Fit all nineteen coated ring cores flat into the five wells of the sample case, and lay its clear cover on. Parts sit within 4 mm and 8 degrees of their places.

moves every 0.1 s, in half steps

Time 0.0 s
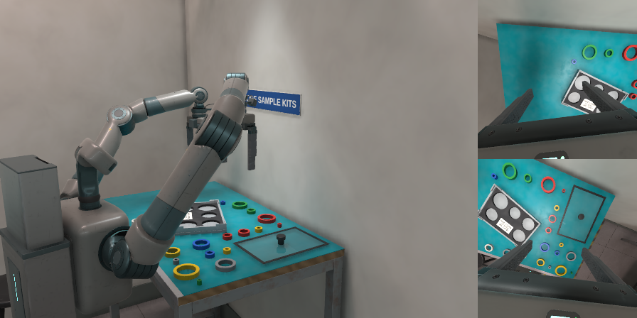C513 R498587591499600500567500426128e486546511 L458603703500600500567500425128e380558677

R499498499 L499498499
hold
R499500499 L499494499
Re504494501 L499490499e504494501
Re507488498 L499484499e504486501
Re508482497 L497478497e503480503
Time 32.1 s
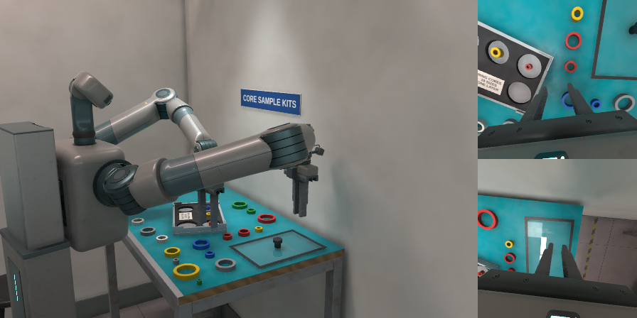C513 R550627581500600500545500411022e526551499 L473643598500600501567500425053e429540662

L506498351e561504383
L506500354e554504382
L507502362499502499500
L505508388
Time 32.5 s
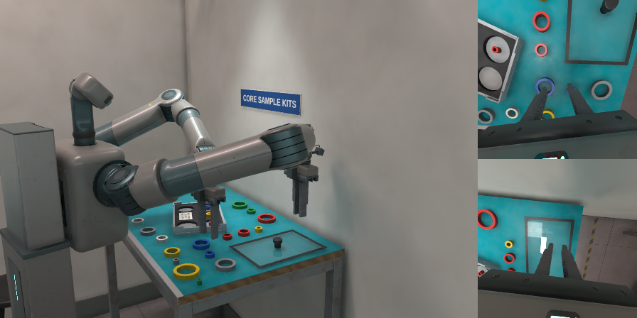C513 R550627581500600500545500411022e526552499 L474643575500600501566501425053e438540643

L506514419
L505516456
L505514480
hold
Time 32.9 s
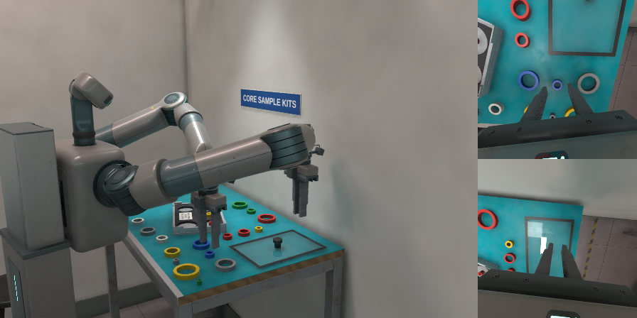C513 R550627581500600500545500411022e526551499 L475646565500600501566500424053e442543634

hold
L497500500
hold
hold
L497510503
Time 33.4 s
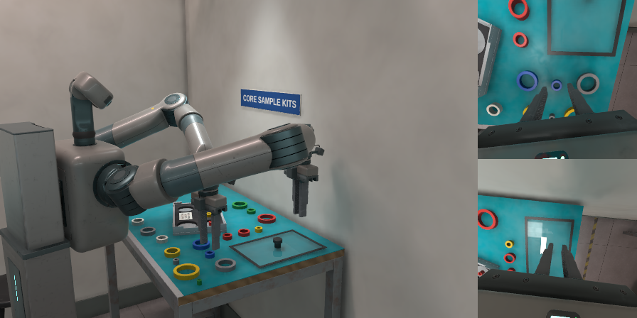C513 R550627581500600500545500411022e526551499 L476646565500600500566500424053e442543634

L497522503
L496534502
L496538502
L497534500
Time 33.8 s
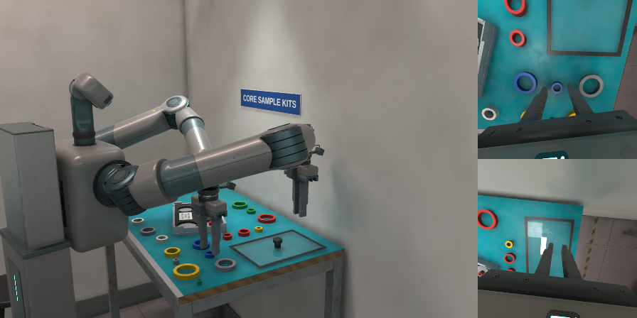C513 R550627581500600500545500411022e526551499 L476651565500600500565500424053e443546634

L496524502
L497514500
hold
hold
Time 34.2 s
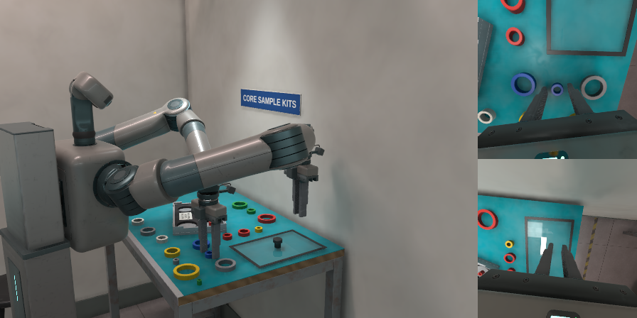C513 R550627581500600500545500411022e526551499 L475654565500600500566500424053e444548634

L497498500500502500466
hold
hold
hold
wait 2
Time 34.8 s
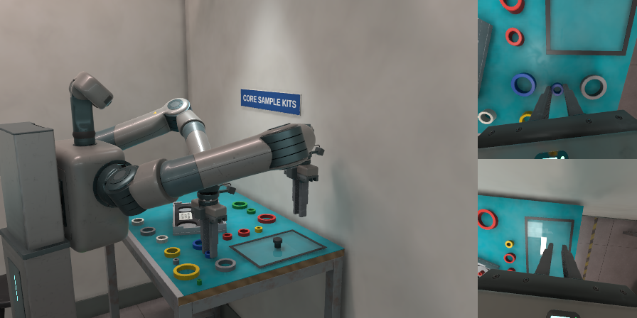C513 R550627581500600500545500411022e526551499 L475654565500600500565500424031e444548634

L497486500
L499468501e493482502
L498438509
L497418521
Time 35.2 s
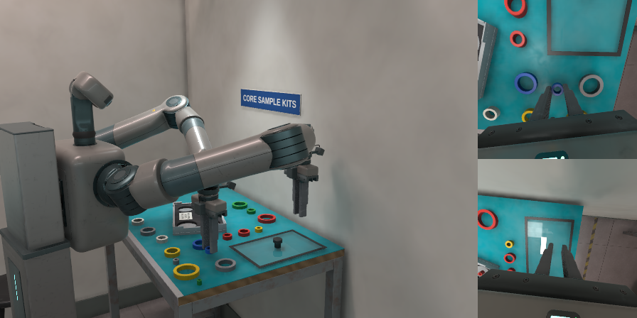C513 R550627581500600500545500411022e526551499 L476649566500600500565500424031e443545634

L494422557
L493442594500498500500
L493468626
L492484639e448494613
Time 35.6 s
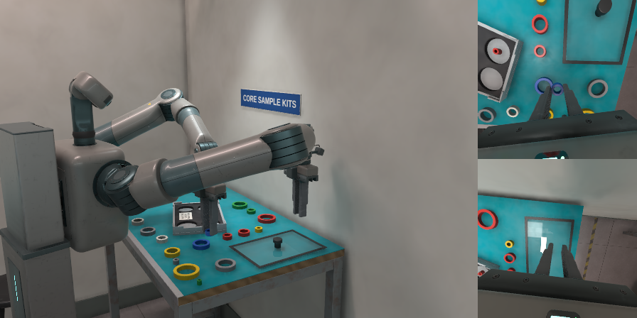C513 R550627581500600500545500411022e526551499 L475640580500600500565500424031e437540646

L491494643e444498611
L489498645e442504607
L491498643500498500500e439508605
L491500643
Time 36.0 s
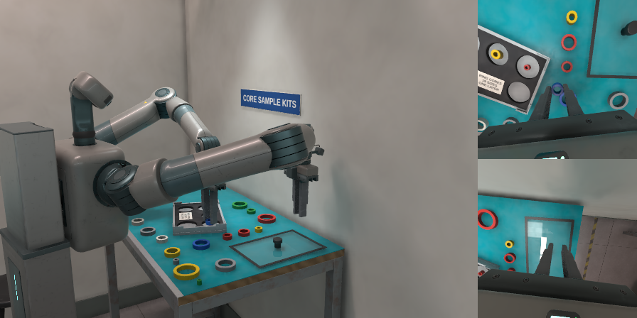C513 R550627581500600500545500411022e526551499 L474640603500600500566499425031e427540664

L492504639
L492510631
L493518602
L493524570
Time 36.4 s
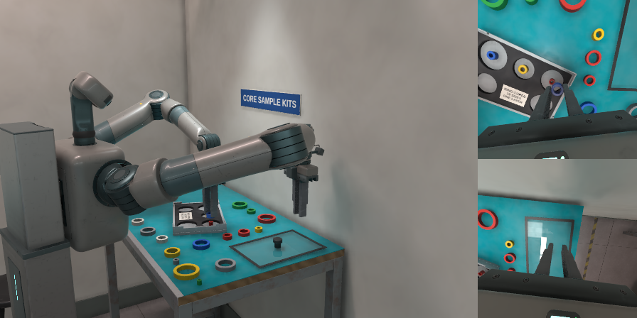C513 R550627581500600500545500411022e526551499 L473642622500600499566499425031e418543678

L496522537
L496518516
hold
hold
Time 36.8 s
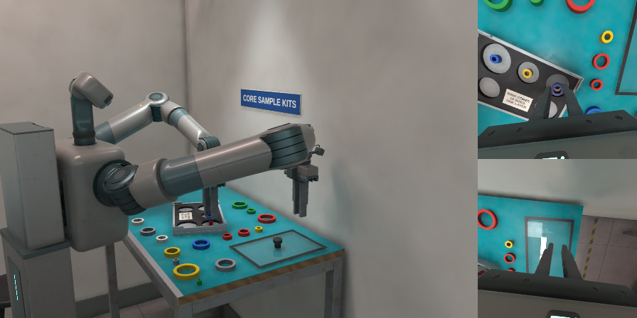C513 R550627581500600500545500411022e526551499 L473645626500600500566500425031e416545681

hold
hold
L499506501
L497516500
L497526500
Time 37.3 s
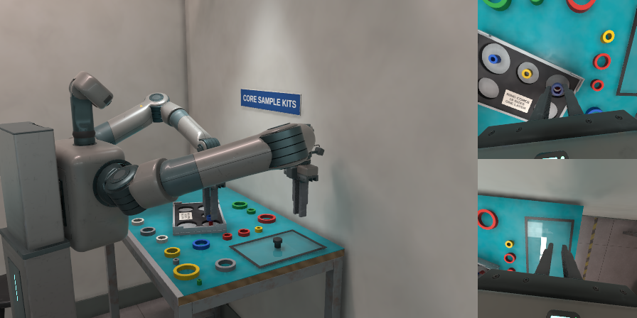C513 R550627581500600500545500411022e526551499 L473646626500600500566500425031e416546681

L497530500e513516495
L497528500
L497522500
hold
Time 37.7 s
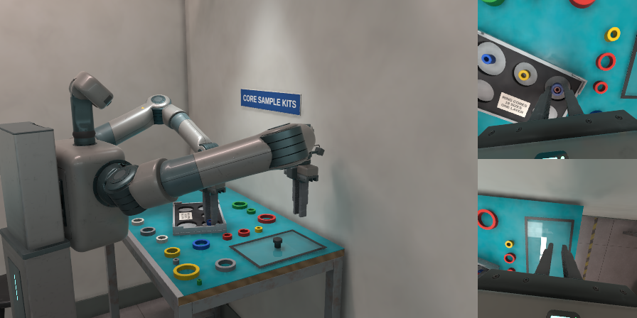C513 R550627581500600500545500411022e526551499 L473651626500600500566500425031e418548681

L497506500
hold
hold
L497500500500500500510
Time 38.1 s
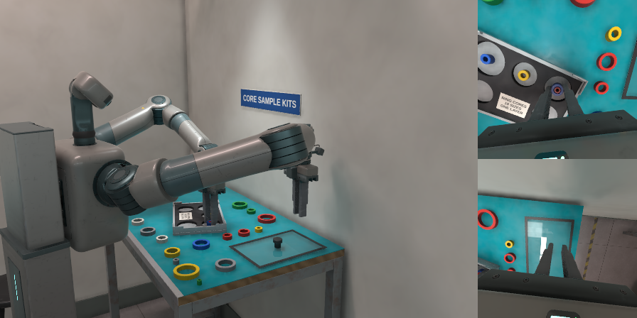C513 R550627581500600500545500411022e526551499 L473651626500600500566500425031e418548681

L497500500500500500508
hold
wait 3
L497484500
L502470504
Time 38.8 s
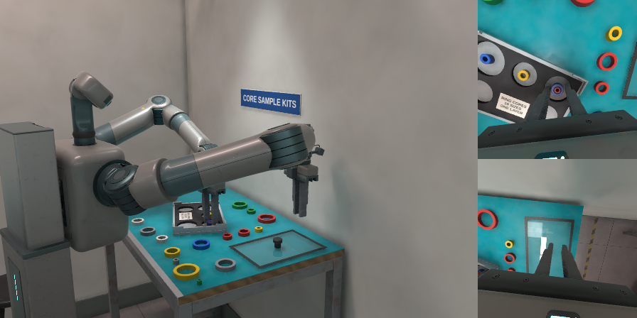C513 R550627581500600500545500411022e526551499 L473651626500600500566500425039e418548681

L518454519
L539448541500498500500
L564458567
L583474587e506522505
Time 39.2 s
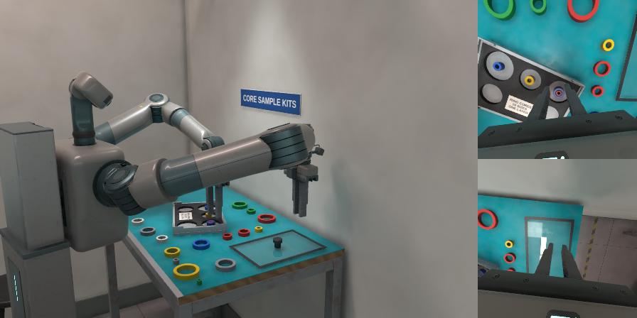C513 R550627581500600500545500411022e526551499 L478644631500600500567500425039e416547682

L594488599e516534501
L598496603501498499520e524540495
L598498603501498499500e532546489
L598498603e539548481
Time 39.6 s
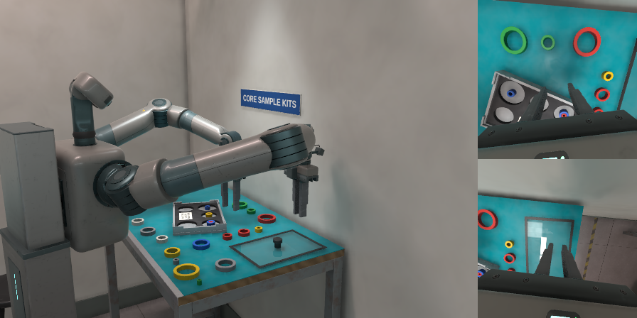C513 R550627581500600500545500411022e526552499 L493643647499600499567500426059e419552682

L595500601
L590504594
L573510578
L552514556
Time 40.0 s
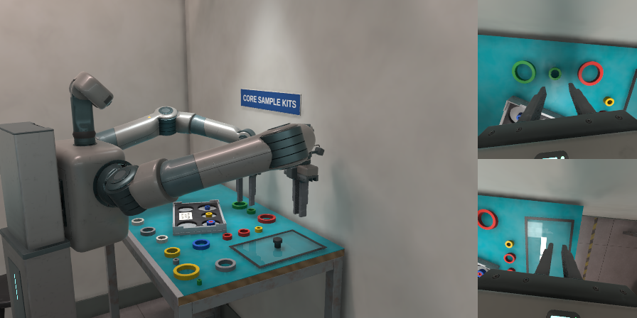C513 R550627581500600500545500411022e526552499 L508643662499600499567500426059e426560678

L531514534
L515512516
L505508507501498499500
hold
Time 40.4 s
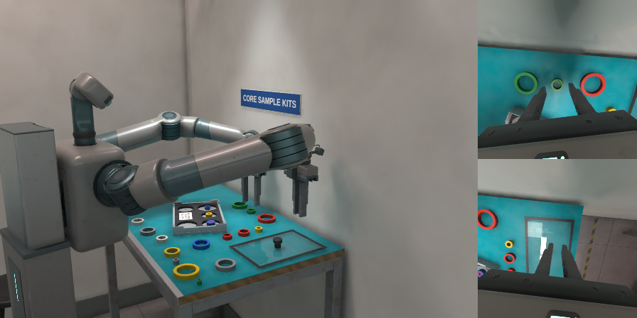C513 R550627581500600500545500411022e526552499 L512646666500600500567500426059e428564676

hold
hold
hold
L497510500
L497522500
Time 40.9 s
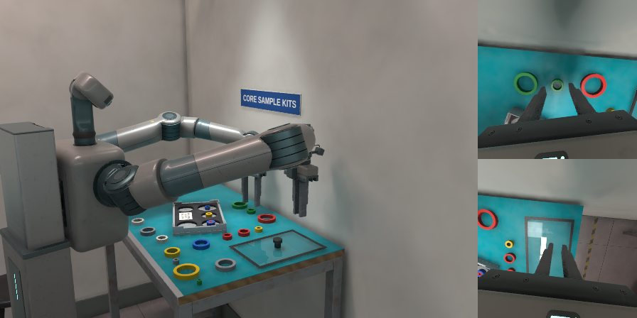C513 R550627581500600500545500411022e526552499 L512647666500600500568500427059e428565676

L497534500
L497538500e511522494
L497532500
L497524500
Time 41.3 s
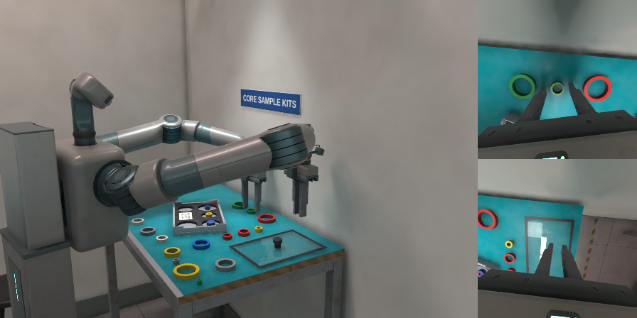C513 R550627581500600500545500411022e526551499 L512653666500600500568500427059e429567676

hold
L497506500
hold
L497498500500500500467
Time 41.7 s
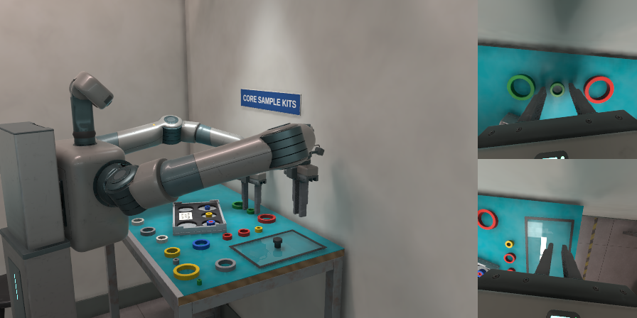C513 R550627581500600500545500411022e526551499 L512654666500600500568500427059e429568676

hold
hold
hold
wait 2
L497486500
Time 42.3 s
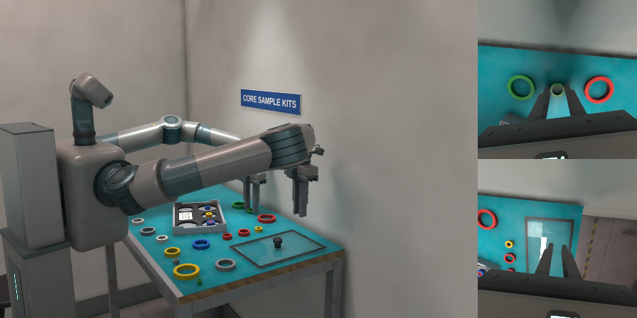C513 R550627581500600500545500411022e526551499 L512654666500600500568500427037e429568676

L496470499
L492442500
L479420500
L445422504
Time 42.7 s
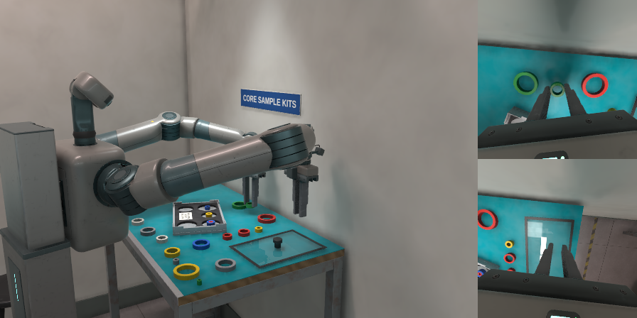C513 R550627581500600500545500411022e526551499 L511645666500600500568500427037e428564677

L410438507e430438555
L379464511
L363482513
L356494512499498501500
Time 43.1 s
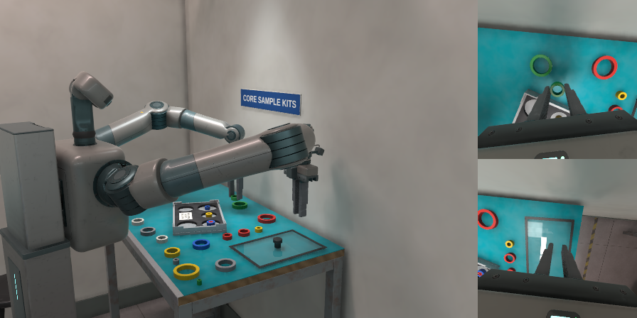C513 R550627581500600500545500411022e526552499 L493639668501600501568500427037e414554687

L357498510e394470568
L363504510e399476560
L373510508499498501500e407484551
L401520507
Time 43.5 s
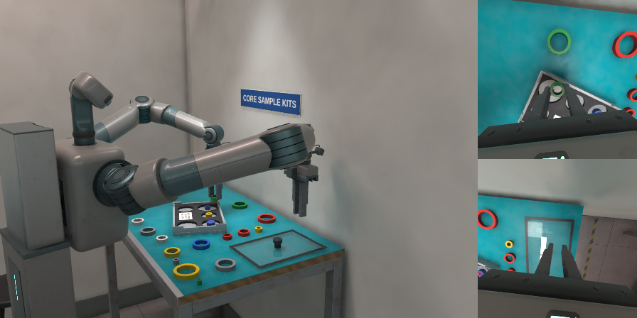C513 R550627581500600500545500411022e526552499 L473640669501600500569500427037e397549698

L431526504
L462524503
L480518501
hold
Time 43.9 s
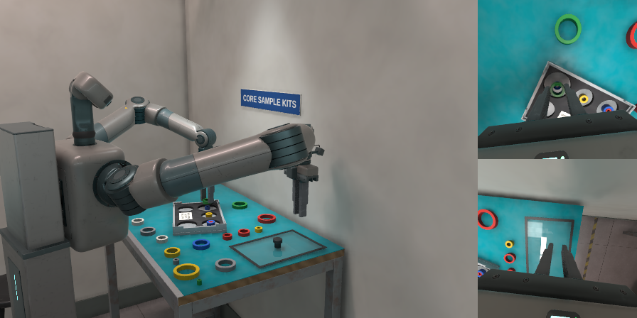C513 R550627581500600500545500410022e526552499 L466644670500600500569500428037e391550701

hold
hold
hold
L499508501
L499518501
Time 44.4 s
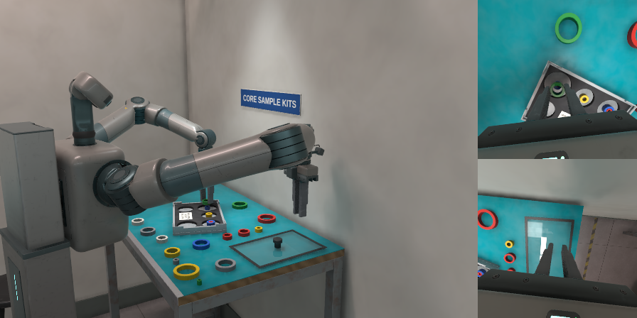C513 R550627581500600500545500411022e526552499 L466645670500600500569500428037e391551701

L499528501
L500530500
L499526499
L497522500
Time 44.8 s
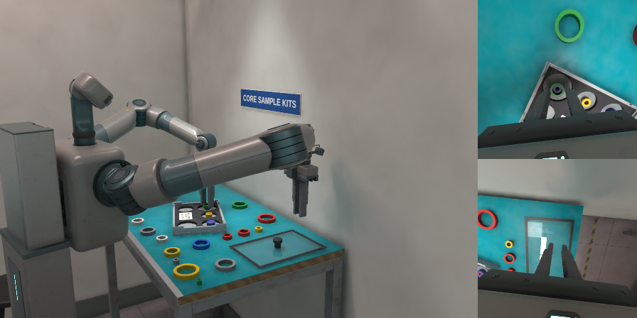C513 R550627581500600500545500411022e526552499 L466649670500600500569500428037e392554702

L497514500
hold
hold
hold
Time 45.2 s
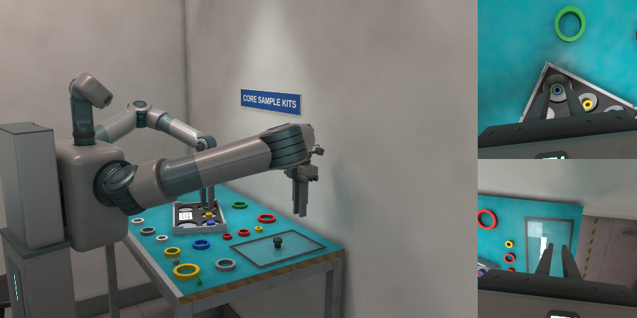C513 R550627581500600500545500411022e526552499 L466651670500600500569500428037e393555702

L497500500501500499510
L497500500501500499507
hold
hold
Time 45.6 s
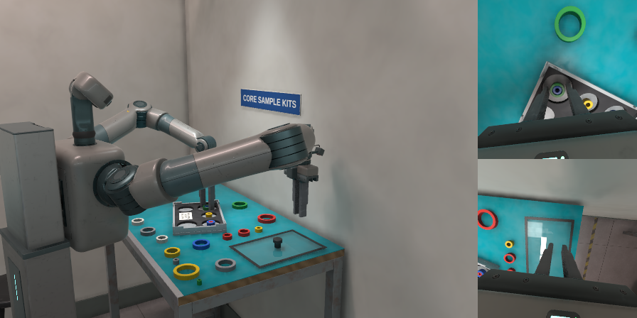C513 R550627581500600500545500411022e526552499 L466651670500600500569500428044e393555702

hold
hold
L497484500
L496470496
L485454472e498470490
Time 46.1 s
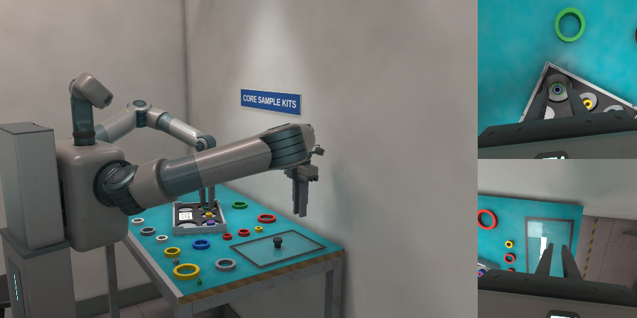C513 R550627581500600500545500411022e526552499 L466650670500600501569500428044e392554702

L471450443e497458486
L455460410e503456481
L444476386500500500517e512462478
L436490374e523468475
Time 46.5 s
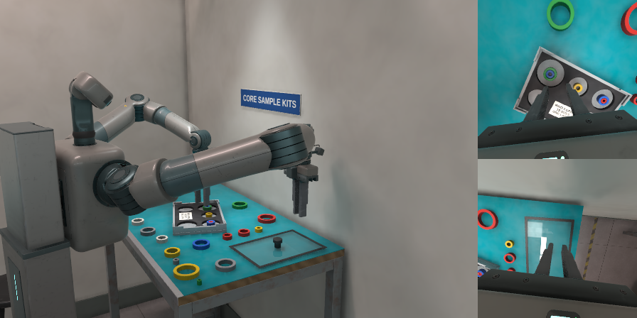C513 R550627581500600500545500411022e526552499 L461643658501600501569500428054e392547699

L435496367499502501500e531468469
L433498366
L432498364
L432498364
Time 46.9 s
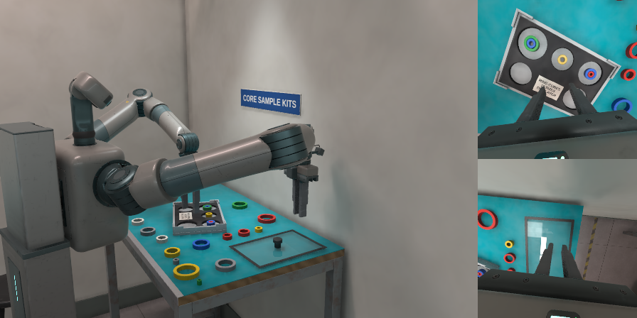C513 R550627581500600500545500411022e526552499 L451643637500600501569501427061e398541693

L432498364
L433500366e567472436
L432500367497502500500e570470423
L435500370
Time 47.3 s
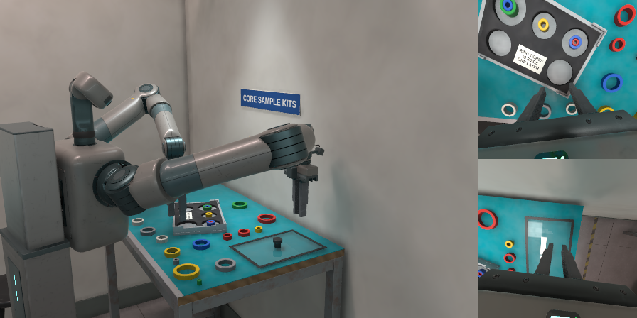C513 R550627581500600500545500411022e526552499 L441643616500600501568500427061e408536683

L438502378
L449506399
L463508425
L477510457
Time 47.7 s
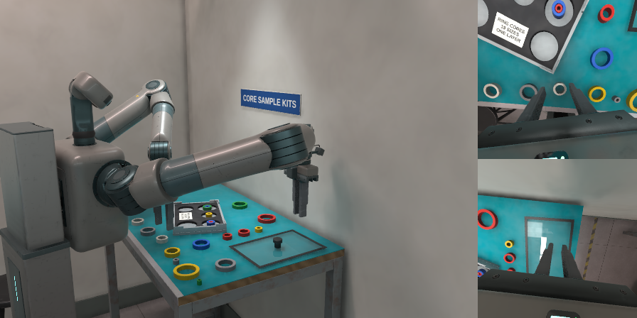C513 R550627581500600500545500411022e526552499 L433644598500600501568500427061e419532669

L488510481
L494508495
hold
hold
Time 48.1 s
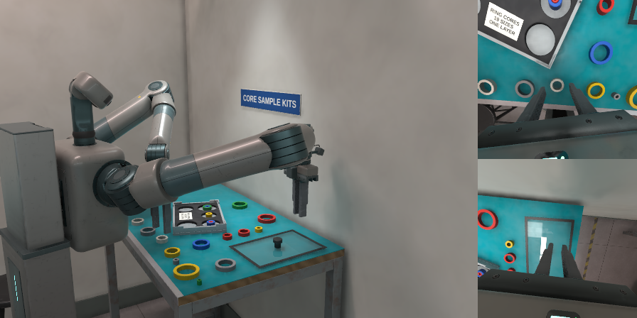C513 R550627581500600500545500411022e526551499 L432645596500600500568500427061e421533667

hold
L497512500
L497524500
L497536500
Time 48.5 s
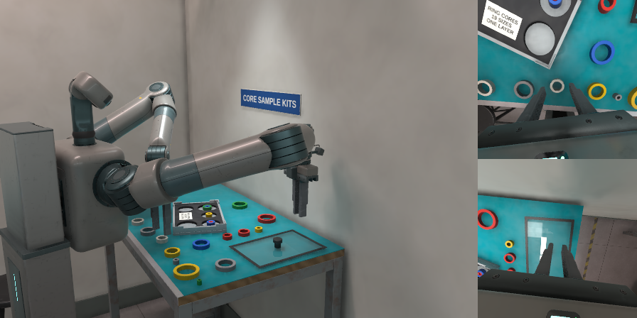C513 R550627581500600500545500411022e526552499 L432647596500600500568500427061e422534667

L496540499
L496534499
L496524499
L497514500
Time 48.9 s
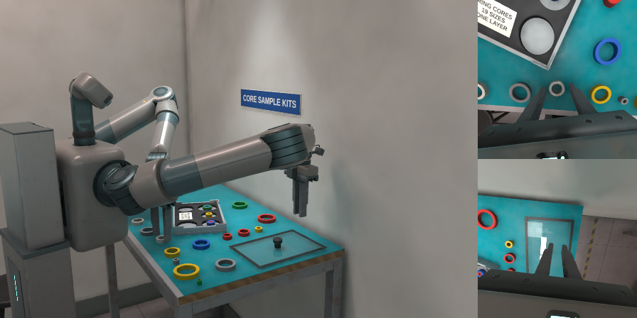C513 R550627581500600500545500411022e526552499 L431653596500600500568500427061e425539666

hold
hold
L497498500500500500467
L497498500
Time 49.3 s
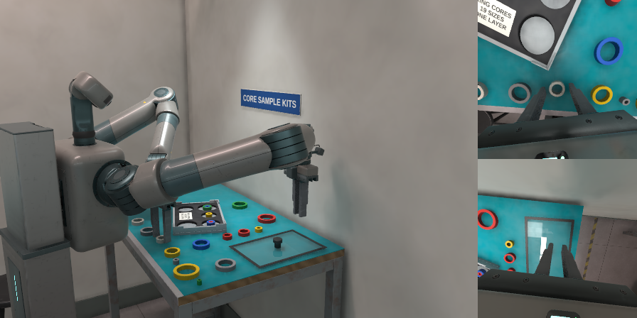C513 R550627581500600500545500411022e526551499 L431653596500600500568500427045e426539666

hold
hold
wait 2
L497484500
L499468501
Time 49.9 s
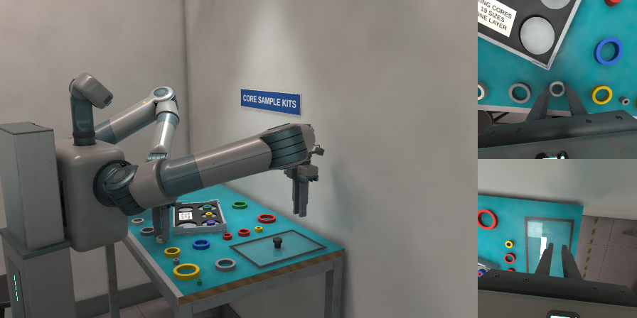C513 R550627581500600500545500411022e526552499 L431653596500600500568500427039e425539667

L503438508
L514418521
L535422551
L559444581
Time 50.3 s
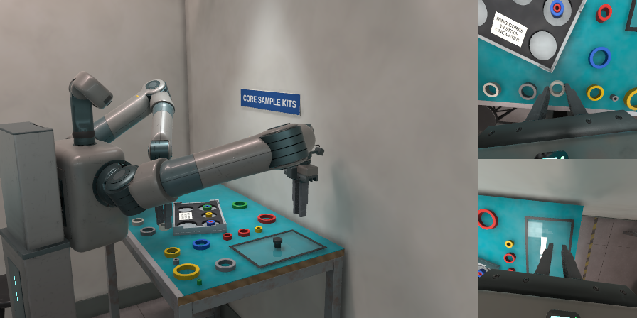C513 R550627581500600500545500411022e526551499 L435641600500600500568500427039e418533671

L575470604e434514578
L584486615
L586494619
L586496619
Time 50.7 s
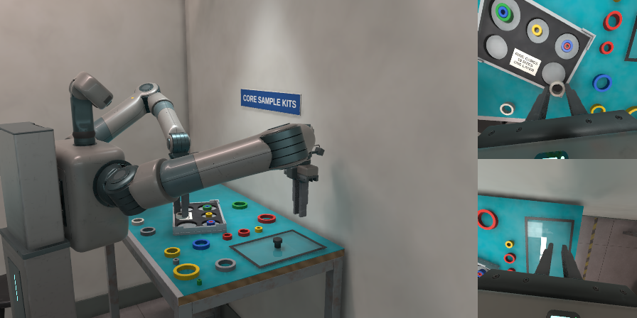C513 R550627581500600500545500411022e526552499 L448639618499600499568500427039e408536683

L587500621
L587500621e475534539
L584504618
L578508610
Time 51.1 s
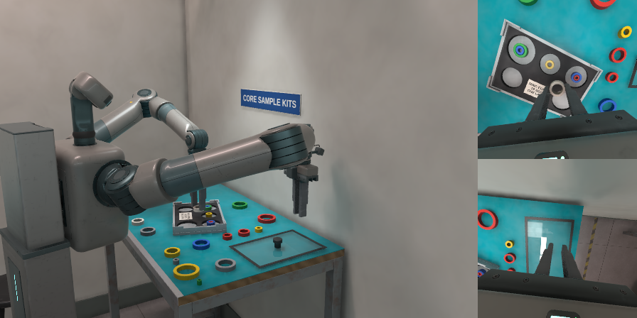C513 R550627581500600500545500411022e526552499 L462639637499600499568500427039e403542690

L562516586
L544524562
L524524536
L509520517
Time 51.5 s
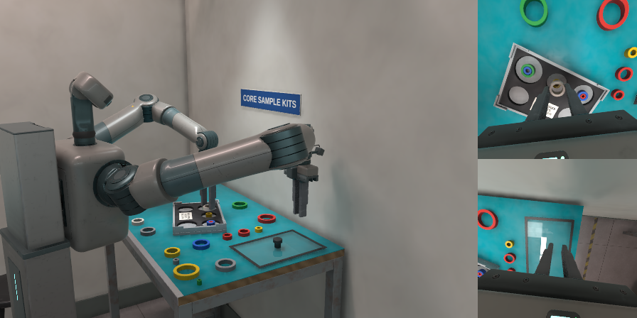C513 R550627581500600500545500411022e526552499 L469643647499600499568500427039e403547693

L503510506
hold
hold
hold
L496508499
